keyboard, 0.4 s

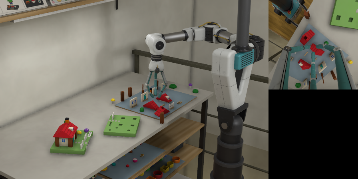R 120 895 2159, 0 100 0, -87 0 50, 24, tips 0 -19 200, 16 9 199, -16 9 200. Base. Camera 1001, 0 37 93, 100 0 0

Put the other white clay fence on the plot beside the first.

> d63 f34 w30 e4
